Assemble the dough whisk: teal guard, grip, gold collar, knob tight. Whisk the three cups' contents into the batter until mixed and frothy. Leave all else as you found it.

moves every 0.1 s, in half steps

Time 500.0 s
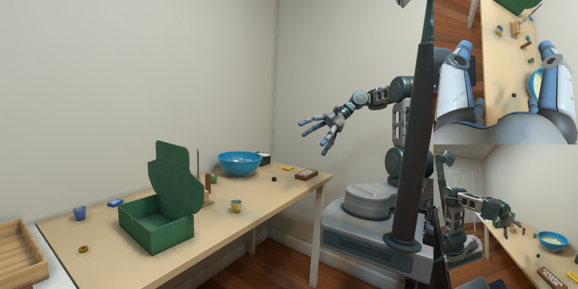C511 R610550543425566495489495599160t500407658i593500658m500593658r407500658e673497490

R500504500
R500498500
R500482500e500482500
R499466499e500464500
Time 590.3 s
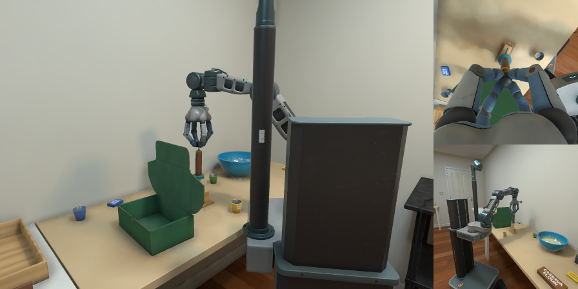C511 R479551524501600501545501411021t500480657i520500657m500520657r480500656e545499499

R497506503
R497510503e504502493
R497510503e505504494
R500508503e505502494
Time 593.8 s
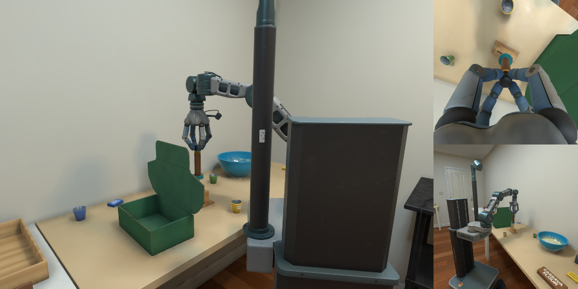C511 R478555523499600500407499464020t500480657i520500656m500520657r480500656e539503497

R499510501500616497500
R497508503499614499500
R497514500501612499500
R488510492501594499500
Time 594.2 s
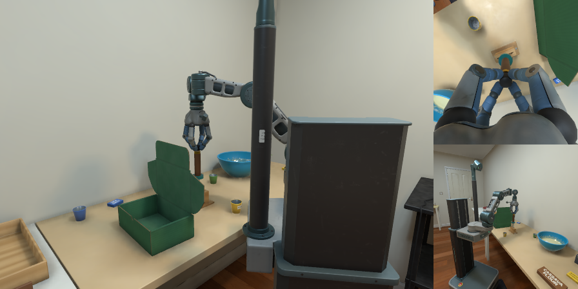C511 R478555523500600500410500544020t500480657i520500656m500520656r480500656e534501496

R487504496499596499500
R500504508499622499500
R510506509500634500500
R507506504500626500500
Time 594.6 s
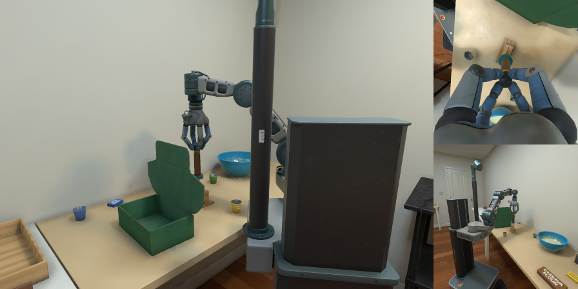C511 R477555523500600500472500596020t500480657i520500657m500520656r480500656e528501495

R500506500500616500500
R497506503499614499500
R500506503499614499500
R500506503500614500500
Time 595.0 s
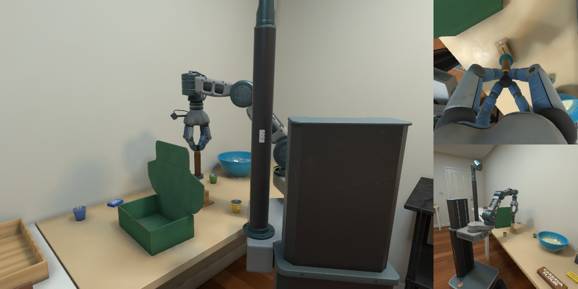C511 R478555523500600499553500585020t500480657i520500657m500520656r480500656e526501495

R499506501501614499500
R500506503501616499500
R499506504500590500500
R499506504500546500500
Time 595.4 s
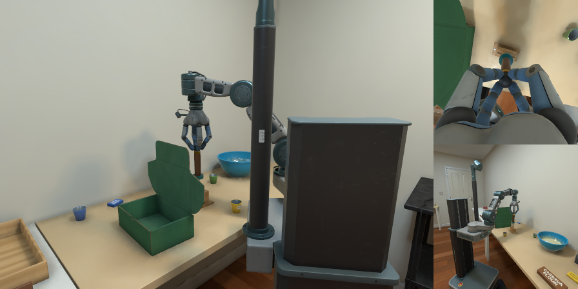C511 R478555523501600500597500524020t500480657i520500657m500520656r480500656e526501495

hold
hold
hold
Rt500506498i490500495m500489495r509500496
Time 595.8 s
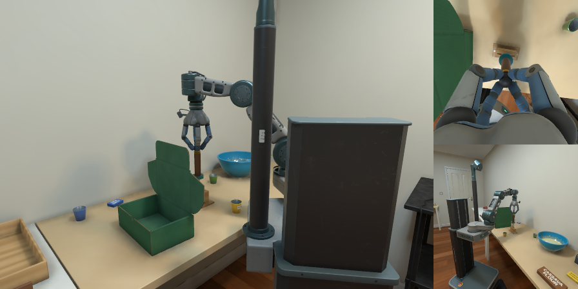C511 R478555523501600500598499518020t500480657i520500657m500520656r480500656e526501495

R500506503500490500500t500502499i496500498m500496498r503500498e515492481
R500506503500454500500t500499500i501500500m500501500r499500500e537492483
R500506503499416501500t500497500i503500500m500503500r497500500
R500506503499394501500t500496500i504500500m500504500r496500500
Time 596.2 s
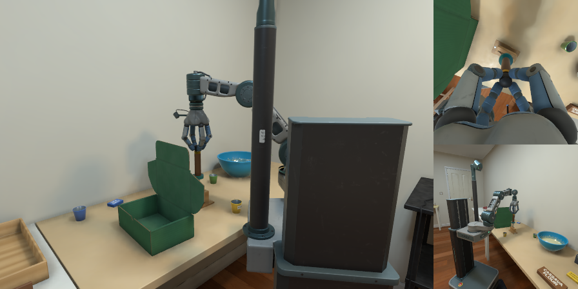C511 R478555523501600500584499554025t500478657i522500657m500522657r478500657e530501495

R497506503499390501500
R499504501499392501500
R501504501499394501500t500498500i502500500m500502500
R500504503499394501500r499500500
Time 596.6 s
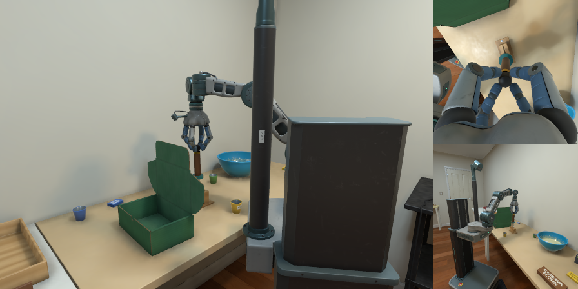C511 R478555523501600500521500598031t500475657i525500657m500525657r475500656e536501496

R499504501499394501500r498500501
R499506501499394501500i501500501m500501501
R500506503499394501500t500499501i501500501
R500508503500394500500
